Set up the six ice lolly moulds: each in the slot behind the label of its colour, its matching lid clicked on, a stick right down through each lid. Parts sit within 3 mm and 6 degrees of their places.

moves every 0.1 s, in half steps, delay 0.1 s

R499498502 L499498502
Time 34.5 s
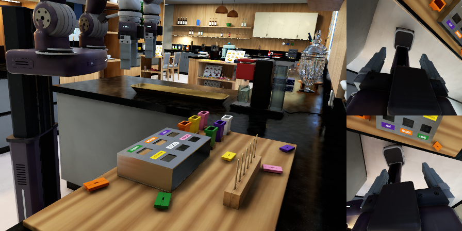C515 R466523470501600500495500400094e421415484 L476521543500600500494500400094e431416570

B503500506
B512499519
L500500502 B523498537
B532498551
B537498559
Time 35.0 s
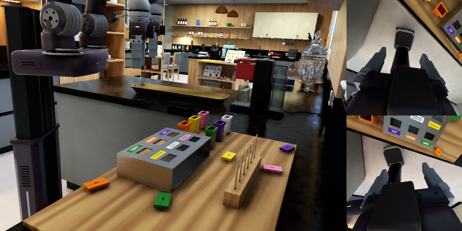C515 R480523477501600500505500400094e435415487 L482520551500600501504501400094e437416573

R509502502 B538498560
B534498554
B525499541
B514499523
hold
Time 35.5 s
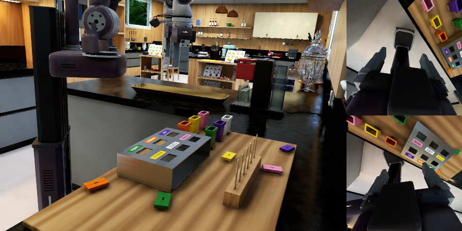C515 R507523493500600500522500402094e457415494 L497521566499600500521500402094e445416580

hold
hold
hold
hold
hold
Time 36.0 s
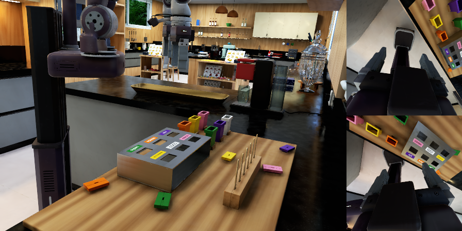C515 R506523492500600500522500402094e458415494 L495521566500600500521501402094e445416580

hold
hold
hold
hold
R505514511500492500462
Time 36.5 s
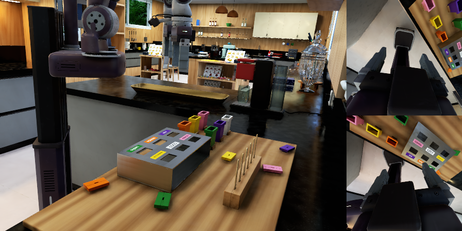C515 R506523492501600500522500402091e458415494 L495521566500600500521500402094e445416580

R514532524500482500500
R521554536500470500500
R523570546500458500500
R525580546500448498500
R522586540501442498500
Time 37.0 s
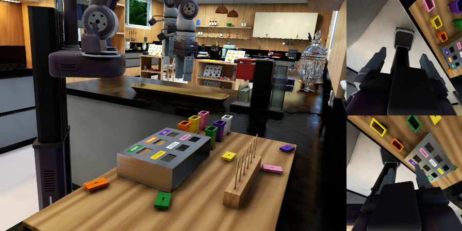C515 R512541503500600499556500417056e474423498 L496521566500600500521500402094e445416580

R516592535502442500500
R513594528501444498500
R509596521501448498500
R505590513501454498500
R502570508501470498500
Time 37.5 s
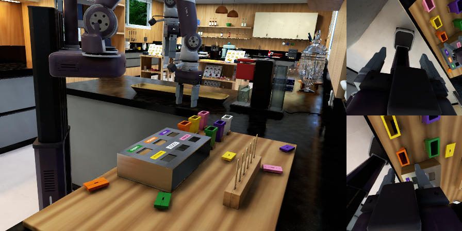C515 R516565509500600500586500448056e494441504 L496521566500600500521500402094e445416580

R499548502500486498500
R496522501
hold
R498498500
hold
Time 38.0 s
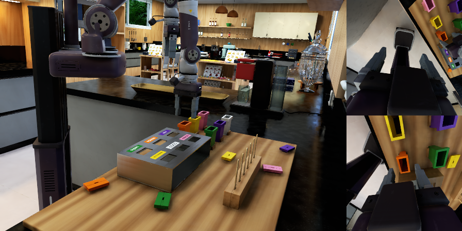C515 R516571509500600500589500454056e497447506 L496521566500600500521500402094e445416580

hold
hold
hold
R496498501
hold
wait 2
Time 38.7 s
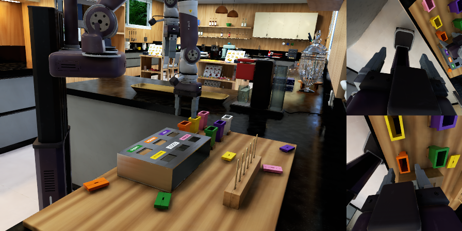C515 R516571509500600500589500454056e497447506 L496521566500600500521500402094e445416580

R496506501
R494516501
R494528501
R496532501
R496528501
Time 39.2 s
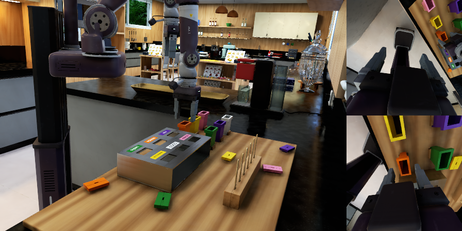C515 R515578509500600500589500454056e500452506 L496521566500600500521500402094e445416580

R498520500
hold
hold
hold
hold
R498500500500500500466
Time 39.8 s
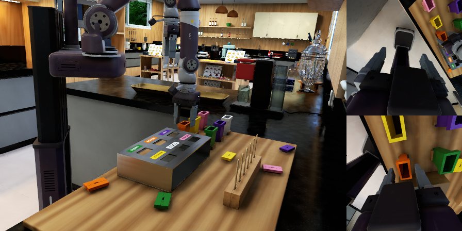C515 R515580509500600500589500454056e501454506 L496521566500600500521500402094e445416580

hold
hold
hold
R498488500
R498470500
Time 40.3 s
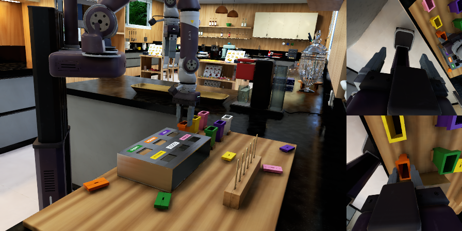C515 R515580509500600500589500454033e501453506 L496521566500600500521500402094e445416580

R495448497
R491426490
R483418471
R473428445
R466446424
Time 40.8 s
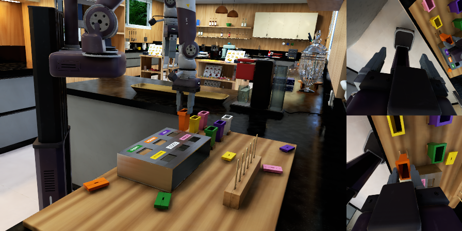C515 R513563505501600500589499454033e491438500 L496521566500600500521500402094e445416580

R461458411
R460468407
R457474405
R456480406
R456486406498500500500
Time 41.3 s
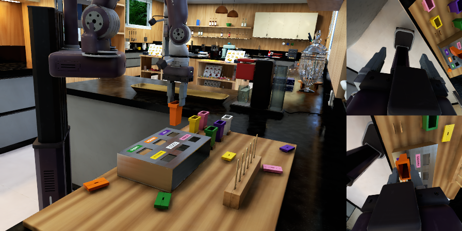C515 R503554480501600501589500454033e480430483 L496521566500600500521500402094e445416580

R456494408
R459506411
R468518433
R482530465
R493526489
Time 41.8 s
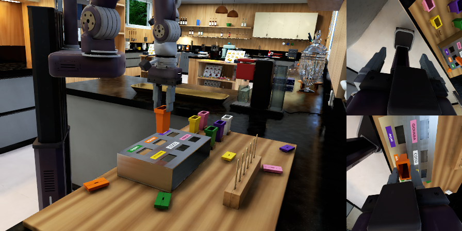C515 R494555458501600500589500454033e477432469 L495521566500600500521500402094e445416580

R498512500
R497500503500500500500
R497498503
hold
hold
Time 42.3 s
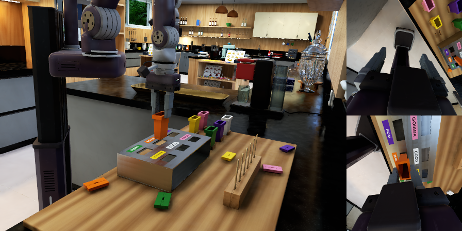C515 R494558458500600500589500454033e478434468 L496521566500600500521500402094e445416580

hold
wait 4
R497498503
hold
hold
R496510499
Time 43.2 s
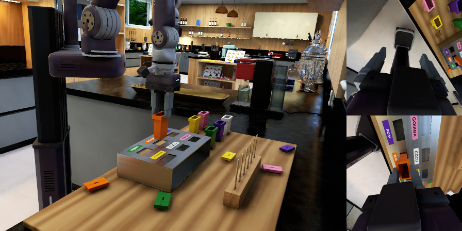C515 R494558458500600500589500454033e478434468 L496521566500600500521500402094e445416580

R495526497
R498544499
R498554500
R498558500
R499556502
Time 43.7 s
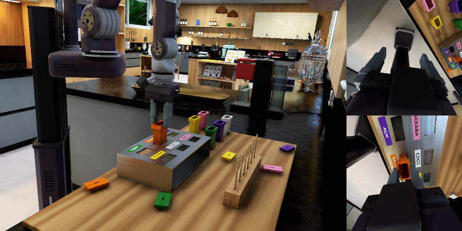C515 R494569457500600500589500454033e485445463 L496521566500600500521500402094e445416580

R497544505
R497530503
R497514503
hold
hold
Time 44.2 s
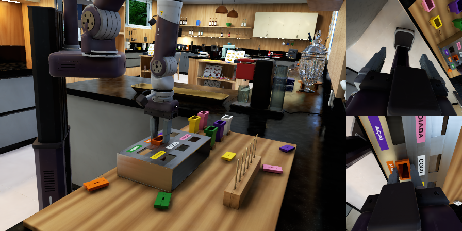C515 R494578457500600500589500454033e489452460 L496521566500600500521500402094e445416580

hold
R496498501500500500523
hold
hold
R499498502
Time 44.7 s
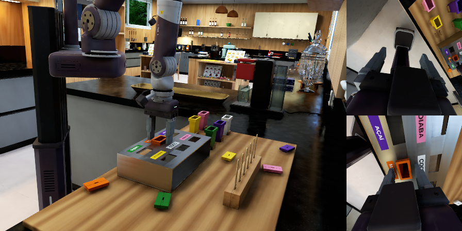C515 R494578457500600500589500454056e489452460 L496521566500600500521501402094e445416580

R499490502
R501474504
R511458512e501462514 Le500502500
R524452523e519454520 Le500502500
R534452531
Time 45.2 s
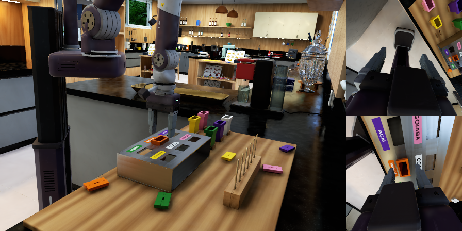C515 R497571460501600500589499454056e489444464 L496521566500600500521501402094e445417580

R539464534
R541476534
R539482534
R546484541
R561484551
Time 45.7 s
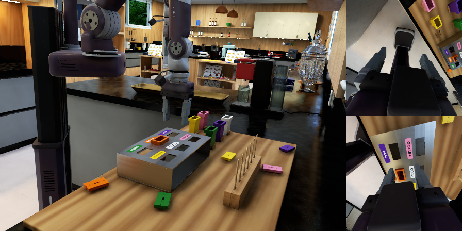C515 R508564469500600500589500454056e492439475 L496521566500600501521501402094e445417580

R574488561
R577494566
R577500566
R577506564
R574512561
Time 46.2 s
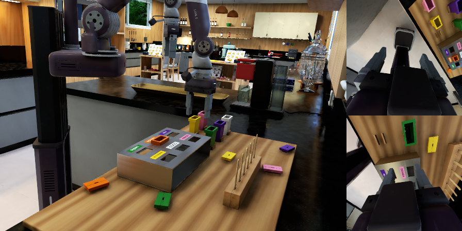C515 R529563486500600499589500454056e500443489 L496521566500600500521501402094e445416580

R569522558
R552530546
R526534523
R506526507
R498512500
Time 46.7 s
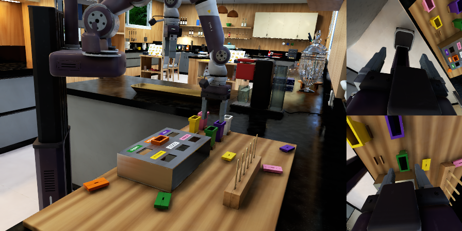C515 R540571496500600500589500454056e506452495 L496521566500600500521500402094e445416580

R496502501
hold
hold
hold
R499508502
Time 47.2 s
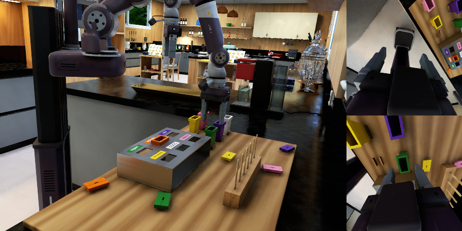C515 R540571496500600500589500454056e506453495 L496521566500600500521500402094e445416580

R497516505
R495526505
R497532505
R497528503
R498520500
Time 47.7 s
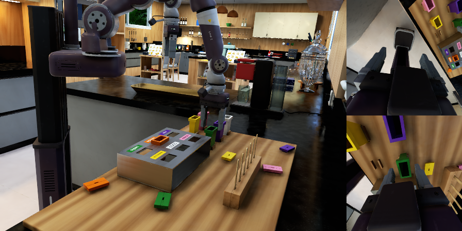C515 R540579497500600500589500454056e509459496 L496521566500600500521500402094e445416580

hold
R498500500
hold
hold
R498498500500500500466
hold
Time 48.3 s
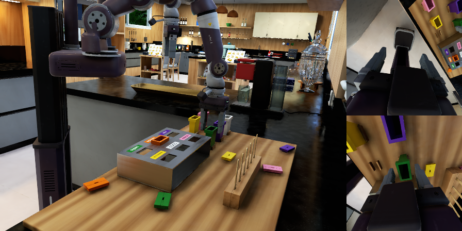C515 R540580496500600500589500454054e510460495 L496521566500600500521500402094e445416580

hold
hold
R496488501
R496470501
R493446497
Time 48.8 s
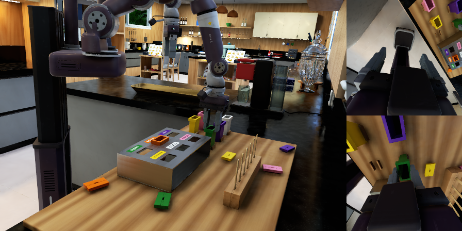C515 R540576496500600500589500454033e509457495 L496521566500600500521500402094e445416580

R485424487
R468418470
R448428453
R434444437
R428458430
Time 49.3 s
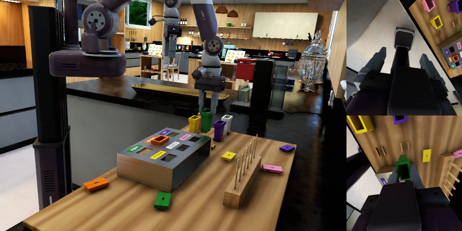C515 R528558484501600501589499454033e497440489 L495521566500600500521500402094e445416580

R426468429
R426474427
R423480425
R421484426
R421488426
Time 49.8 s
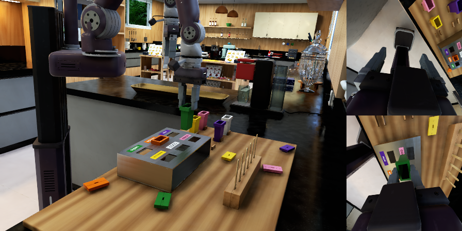C515 R511553466501600501589500454033e485431476 L496521566500600500521500402094e445417580

R421492424
R423496425
R421500426
R424506427
R428514430
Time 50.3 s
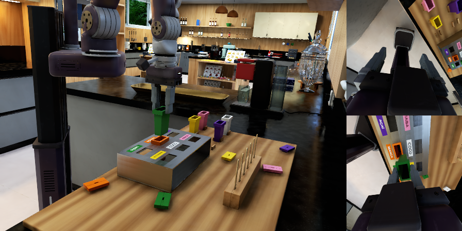C515 R491553445501600501589500454033e473430461 L496521566500600500521500402094e445417580

R445524447
R469532474
R488528493
hold
hold
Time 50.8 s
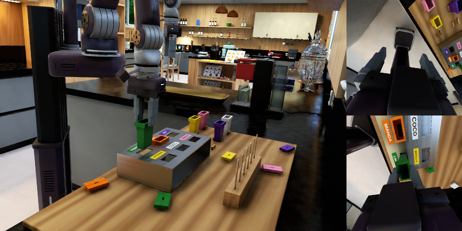C515 R484559437500600500589500454033e471435453 L496521566500600500521500402094e445416580

hold
hold
hold
hold
hold
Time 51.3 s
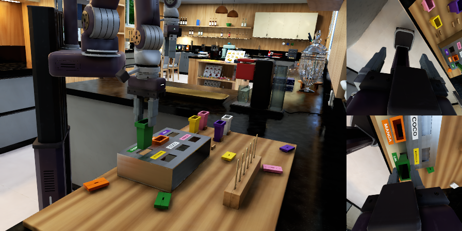C515 R483559437500600500589500454033e471435453 L496521566500600500521501402094e445417580

hold
R498512500
R498526499
R498542499
R498554500
R499558502
